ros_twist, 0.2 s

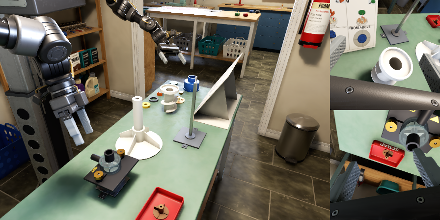R 362 -424 976, 38 -21 -90, -18 94 -29, 80. L 549 246 985, 53 -74 -41, -76 -63 17, 110. Base. Camera 649 -891 1356, -11 86 -51, 99 14 2

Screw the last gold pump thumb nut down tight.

finished: true
